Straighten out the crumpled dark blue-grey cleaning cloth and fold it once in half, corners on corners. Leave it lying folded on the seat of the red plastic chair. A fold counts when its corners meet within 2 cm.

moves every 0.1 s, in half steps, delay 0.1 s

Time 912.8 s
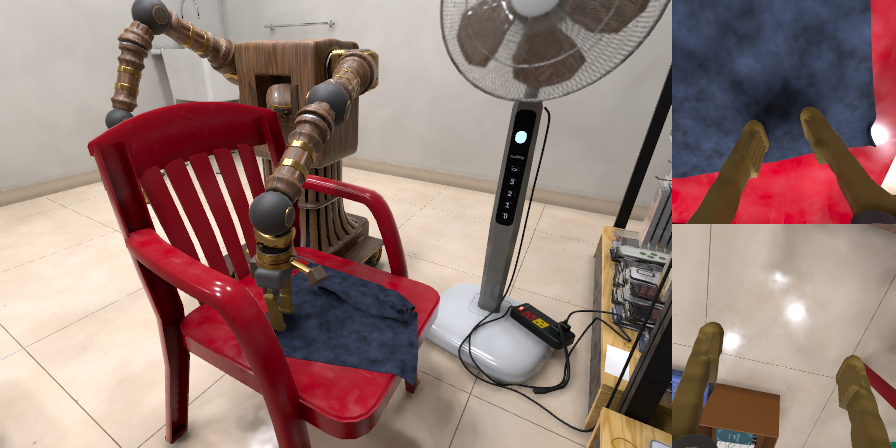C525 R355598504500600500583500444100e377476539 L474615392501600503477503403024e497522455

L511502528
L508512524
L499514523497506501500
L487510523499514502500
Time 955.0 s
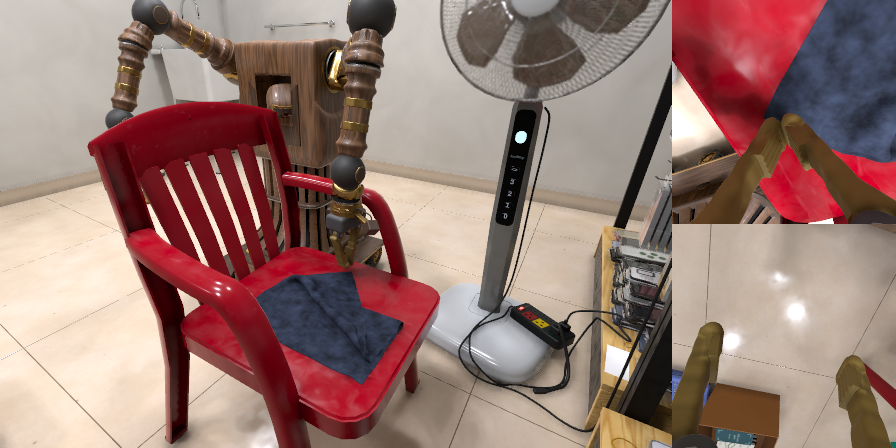C525 R355598504500600500583500444100e377476539 L504610433499600499436498423000e518483457

L506498500509542506514
L511498500512558507500
L510498502514564508507
L513498501513568510500
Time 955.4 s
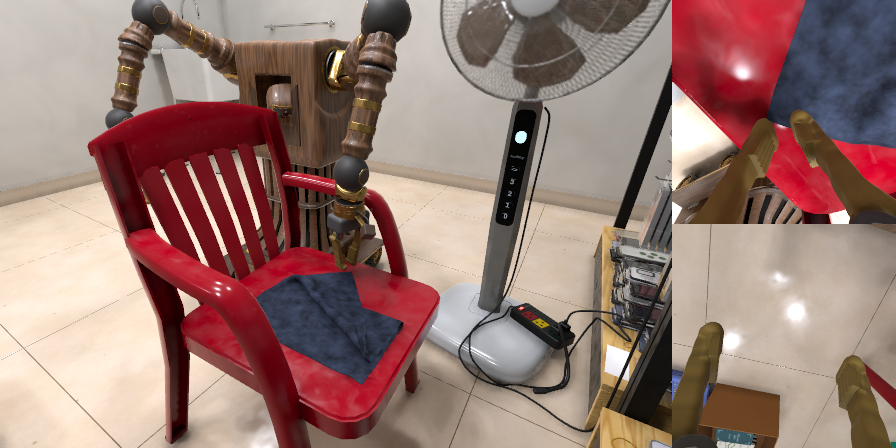C525 R355598504500600500583500444100e377476539 L505610433496600504422499438017e525484456

L512498503513568510506
L513498501513568510500
L513496501514564508500
L510496502509548506500
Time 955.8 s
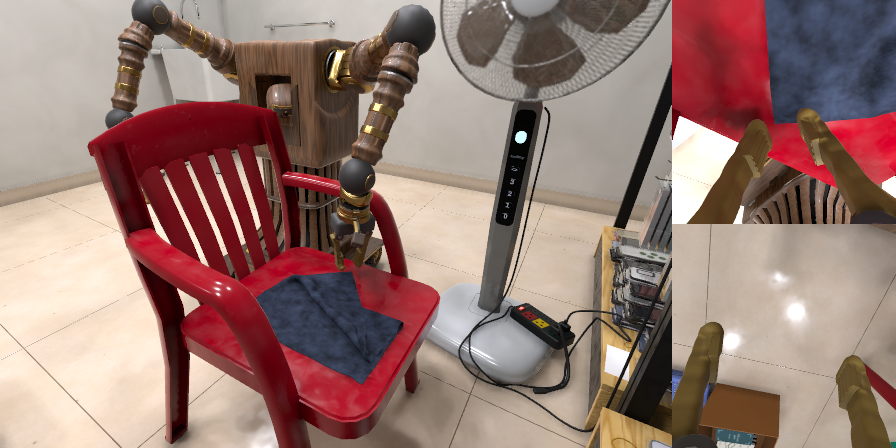C525 R355598504500600500583500444100e377476539 L507610433495599513404499470025e538490457

hold
hold
hold
L501498503500502500500
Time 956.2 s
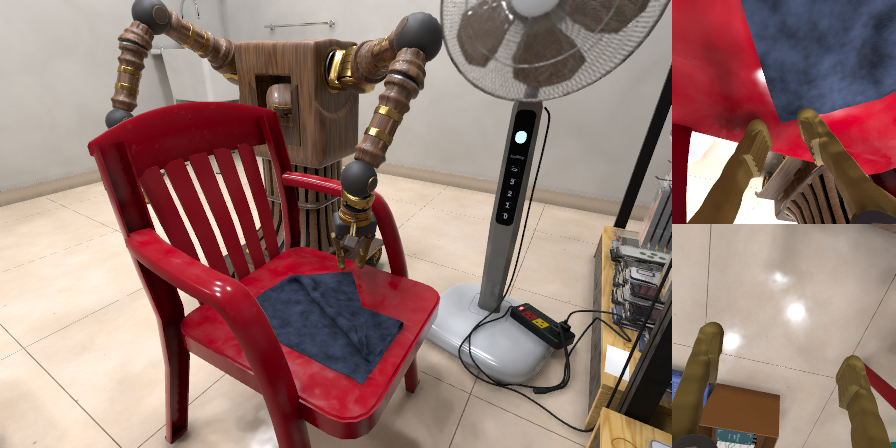C525 R355598504500600500583500444100e377476539 L507610433495598517401498486025e541493457

hold
hold
L500510504500500500503
L499522508
L498530510
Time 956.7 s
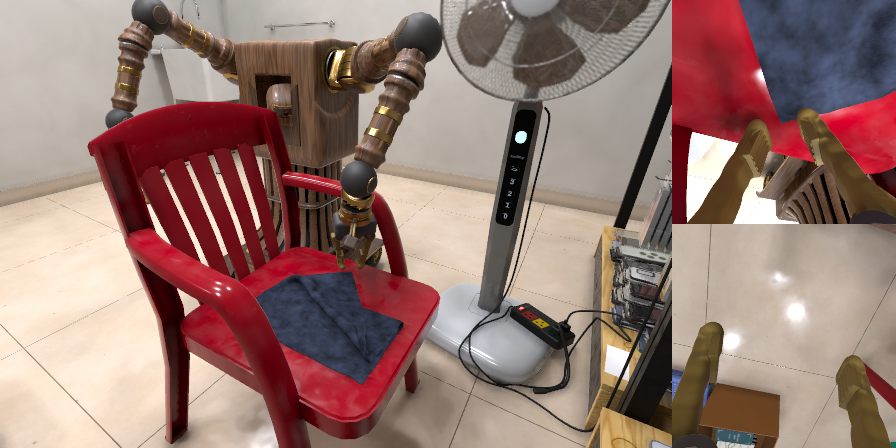C525 R355598504500600500583500444100e377476539 L507611433495598517401497487025e541493457

L499530508
L500526506
L500520504500500500490
L501514503
